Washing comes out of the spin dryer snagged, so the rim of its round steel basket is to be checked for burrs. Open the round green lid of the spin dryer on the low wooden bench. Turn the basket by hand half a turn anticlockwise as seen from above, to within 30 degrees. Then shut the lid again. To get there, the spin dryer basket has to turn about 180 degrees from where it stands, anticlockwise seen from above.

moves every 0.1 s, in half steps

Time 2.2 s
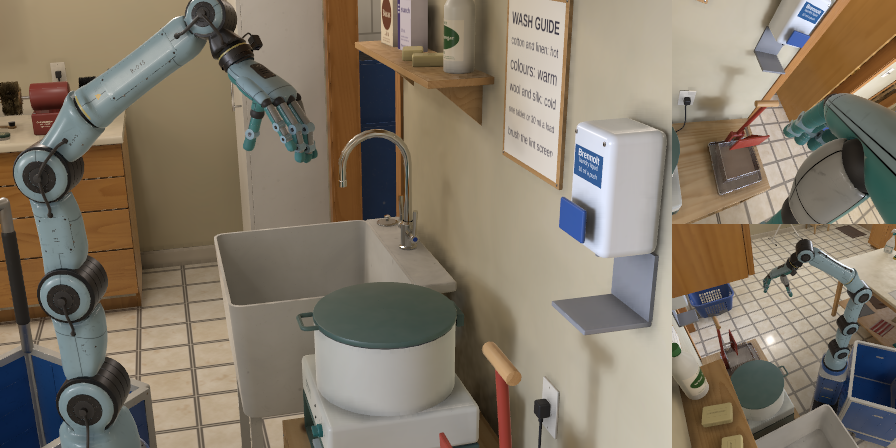C519 R472595629500600500584500446114t518487647i525624648m505625649r485625645l467623622e360607644

hold
R498512507499498498500t500503501i500496501m500496500r500496500l500497501
R495530518498492494500t500507501i500493501m500493500r500493500l500495503
R489554534497486490500t500510501i500490501m500490500r500490500l500493504
R483572544498482486500t500511500i500490500m500489500r500490500l500494503
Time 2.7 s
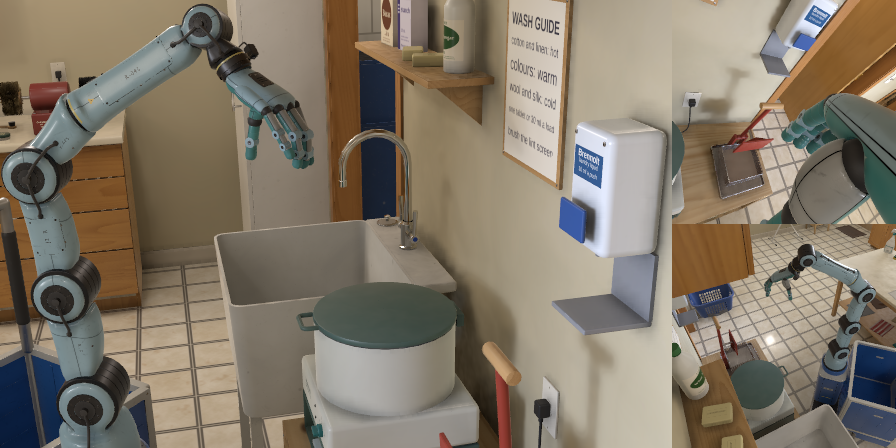C519 R471601632503600499587497450102t518496648i525615650m505616649r485616645l466617625e354607644

R482588555497480482500t500511500i500490500m500489500r500489500l501494503
R481598559499478480500t500510500i500490500m500489500r500489500l500494502
R480606563498474478500t500510500i500490500m500489500r500489500l500494502
R480610563498474478500t500511500i500490500m500489500r500489500l500492502
R480614565496472478500t500510500i500490500m500489500r500489500l500491501
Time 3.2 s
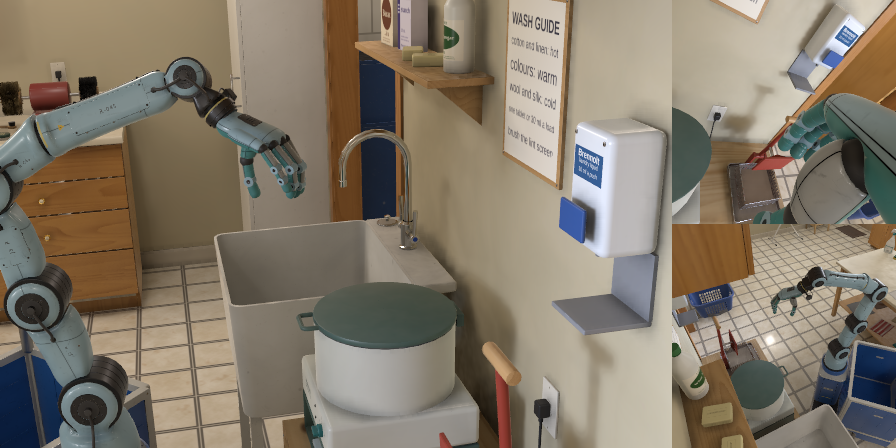C519 R468621644517599498592483465069t518512648i525599650m505599649r485599645l467605630e331612640

R480614565496474478500t500510500i500490500m500489500r500489500l500490501
R480616565498472478500t500509500i500490500m500489500r500489500l500490500
R482616563498472478500t500509500i500489500m500489500r500489500l500489500
R484616562498472478500t500509500i500489500m500489500r500489500l500489500
R486616562498472478500t500510500i500493500m500495500r500495500l500489500
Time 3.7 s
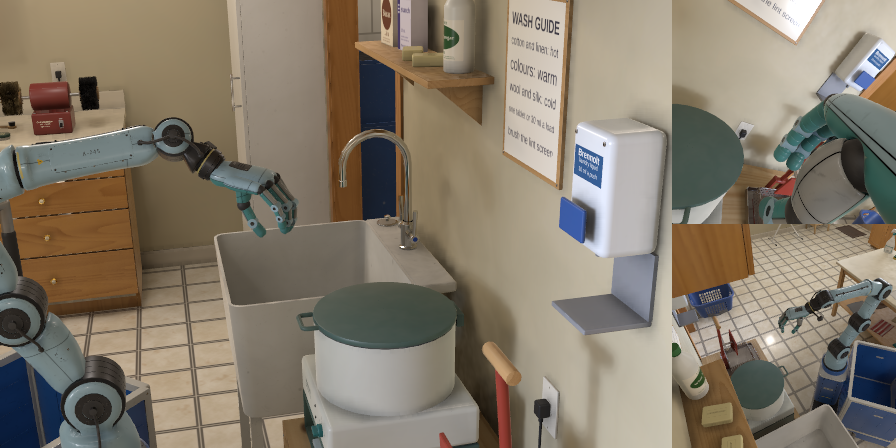C519 R465644657532595500593468484038t518526648i525582650m505582649r485582645l467588630e315619631

R485618560498474478500t500505500r500496500l500495500
R487618557498474478500t501509498i500492498m500497499r500498500l500495500
R490620556498472478500t500501500i500498500m500498500l500499500
R494620555498472478500i500499500m500499500l500498500
R495618551499474480500t500510498i500496499m500498499
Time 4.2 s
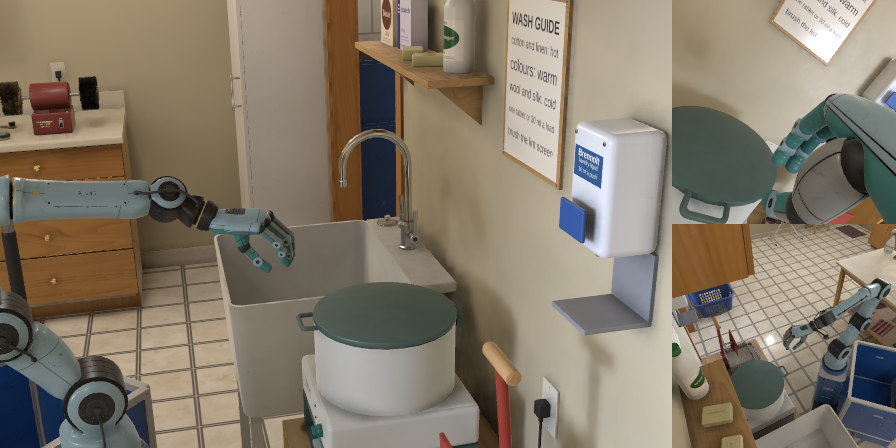C519 R464668668546589505589454502029t518531648i525578649m505579649r485579645l467582630e309625623

R498610546499476480500t500501500i500501500m500499500
R501602541497476482500e506536498
R504592536498478484500e508548506
R506586529499480488500e508562512
R510578522500486492500e508570512
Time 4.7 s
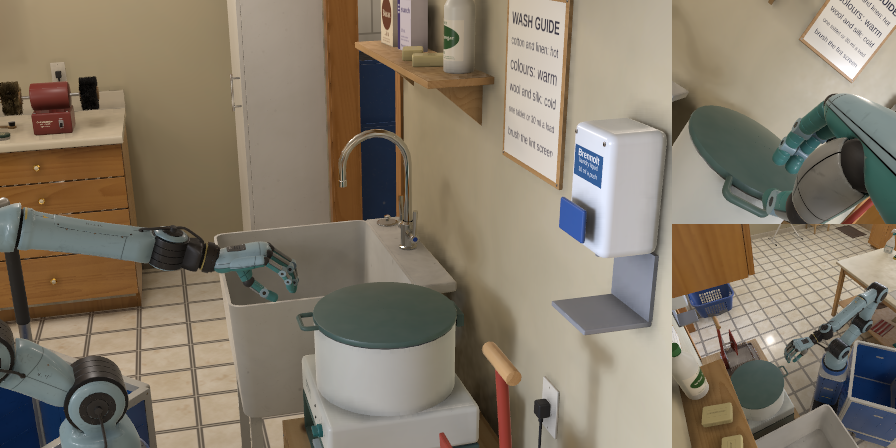C519 R465687676555583511581444516027t518533648i525578649m505578649r485579645l467582630e310632622

R514570515e511568511
R513550509e512552507
R509528504e507530504
Re502514501
hold
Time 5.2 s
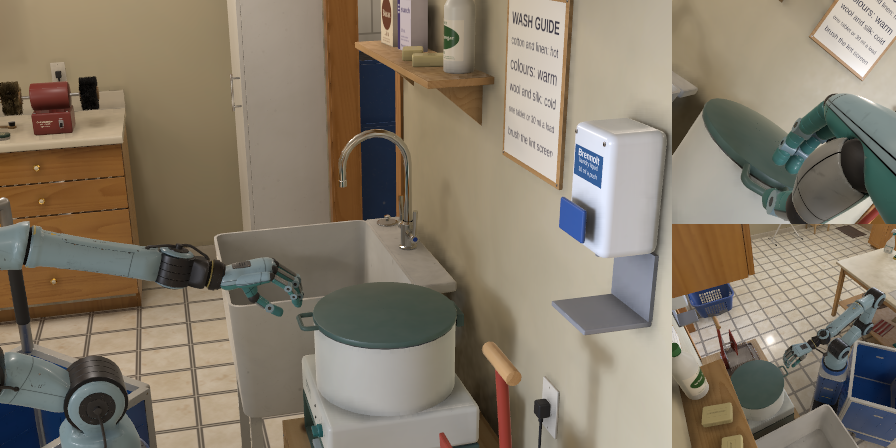C519 R467696678556582512580443517027t518533648i525578649m505578649r485579645l467582630e312642623

R500500500
hold
R501502502t500501500i500498500m500498500r500498500l500497500
R507510502i500499500m500499500r500496500l500496500
R513520503t500506499i500497499
R519530501t500501500i500498500m500499500r500499500
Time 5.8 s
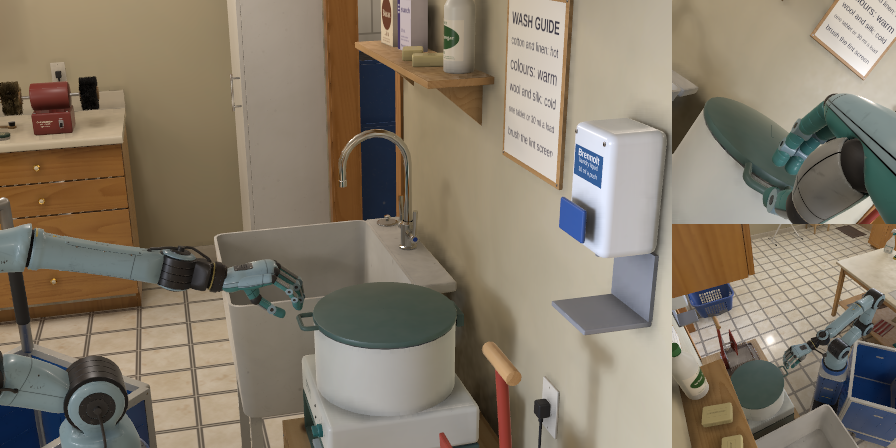C519 R468697678556582512580443517023t518536648i525576649m505577649r485576645l467578630e313643624

R521536503i500499500m500499500r500499500
R521538503t500505499i500497500m500498500
R524538504t500500501i500499500r500498500l500497500
R522534504t500503500i500496500m500496500r500495500l500494500
R519528503t500502501i500496500m500495500r500495500
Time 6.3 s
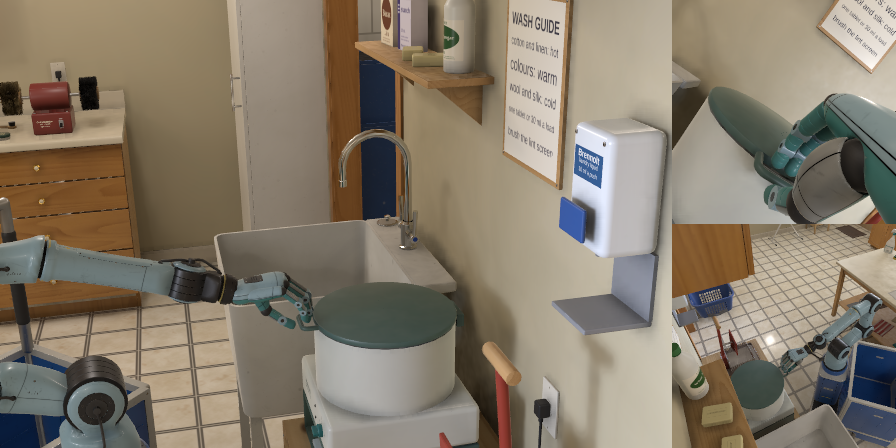C519 R473705679556582512580443517018t518538648i525573649m505574649r485572645l467574630e317650626

R513520503t500505500i500495500m500495500r500495500l501494500
R509514502i500495500m500495500r500495500l501494500
Rt500505500i500495500m500495500r500498500l500494500
Rt500505500i500495500m500495500r500501500l500494500
Rt500505500i500495500m500495500
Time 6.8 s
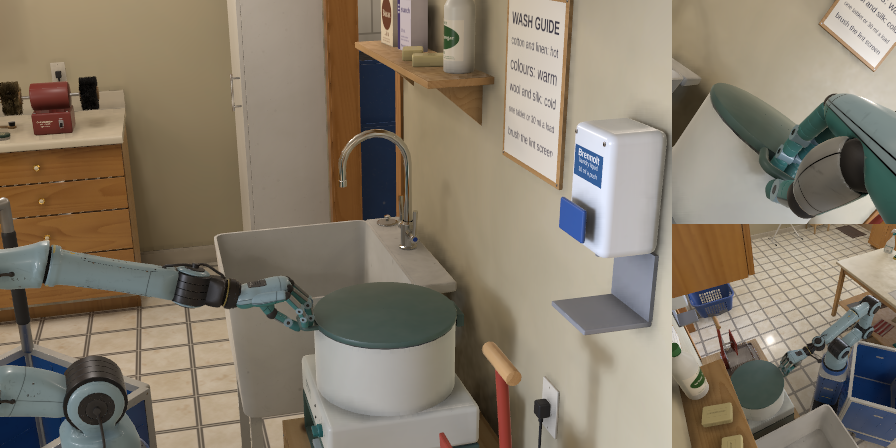C519 R474707679556582512580443518005t518544648i525566649m505566649r485569645l467565630e319653627

Rt500499500i500495500m500495500r500501500
Rt500504498i500498499m500499499r500499500l500498500
Rt501511496i500496497m500498498r500498499
R500498500t501517494i499493496m500497497r500498499
R501492498t501516495r500498499
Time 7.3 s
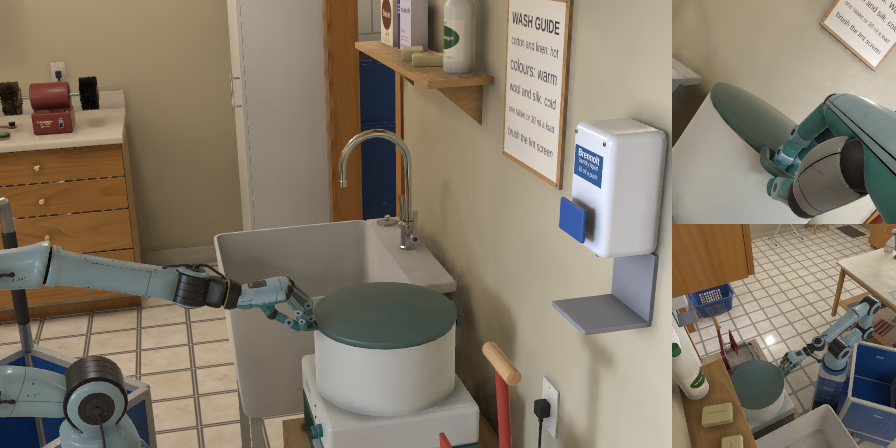C519 R474708679556582512580443518001t518546647i525564648m505565649r485569644l467562630e319653627

R501474498501500498500
R502452499
R506424500501500496500
R511398501503500495500e501428502
R519376503502500493500e505416505
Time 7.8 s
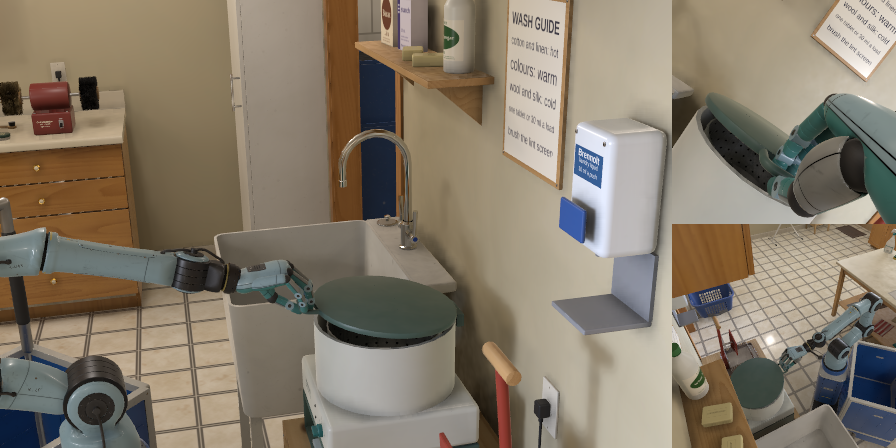C519 R475698679557581512579441518000t518547647i525564648m505565648r485569644l467562630e319647627

R528362505502500493500
R537360507502500491500
R546360508502502491500
R555362510502502491500
R563366512502502491500
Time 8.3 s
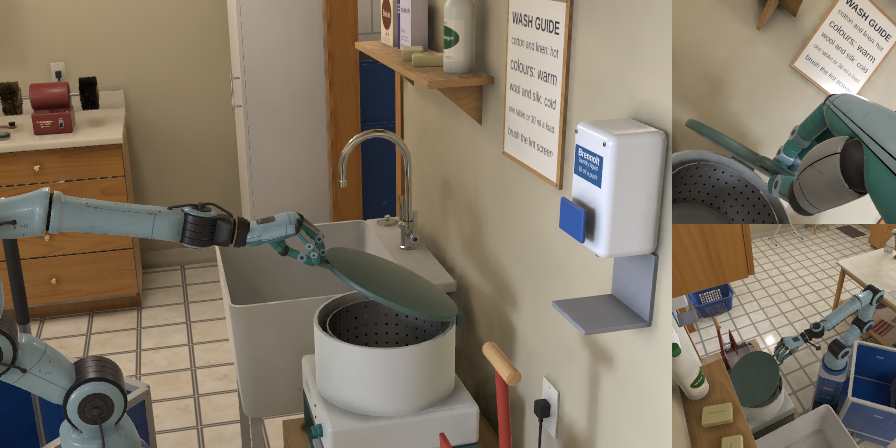C519 R484667681562577513576437516000t518549647i525564648m505564648r485569644l467562630e323629630

R572370514502500491500
R578376514502500491500
R585380516502500491500
R592386517502500491500t501510496i500492497m500497499r500497499
R598392519503500489500
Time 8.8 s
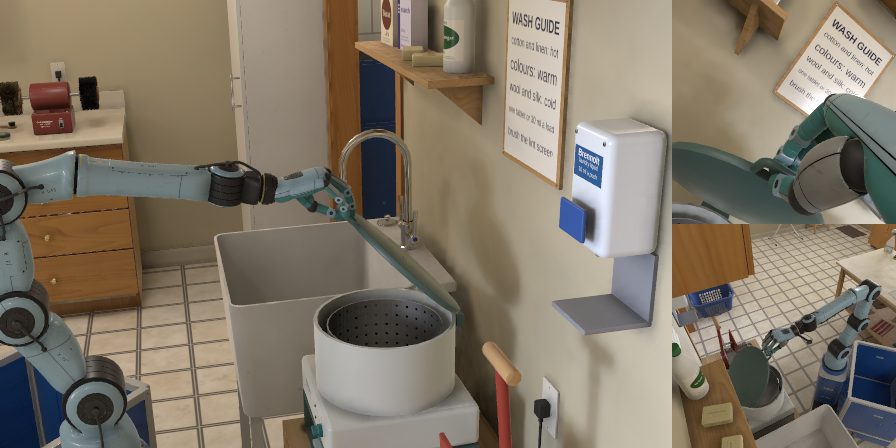C519 R499646684565575514573433516000t518550647i525564648m505563648r485569644l467562630e337614635

R605398521
R612404522503500489500
R616406523501500489500
R625412524501500489500
R625422524501500489500
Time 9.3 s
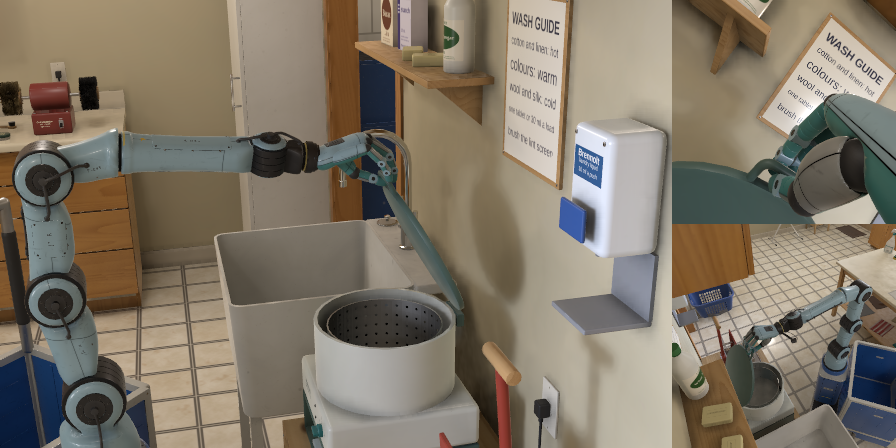C519 R525628690569570515569429515000t518550646i525563648m505562648r485567644l467562630e358608642

R629432525503500489500
R631440525503500489500
R631450525
R625460524502500491500t501510497i499494498m500501500
R609472520502500491500t501505499i500497499m500501500
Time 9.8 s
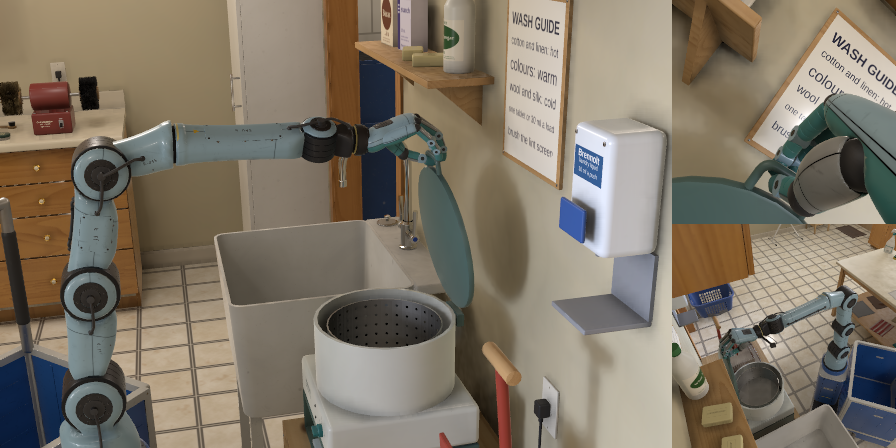C519 R551619696573567516565425514000t518549647i525562648m505562647r485566644l467562630e383608649

R585480514t500501500i500501500m500500501r500501500
R554486508t500500499m500501500l500501500
R530490504t500500499i500501500r500502500
R513492501501500498500t500501499i500501500r500502500l500502500
Rt500502499i500502500m500502500r500502500l500503500
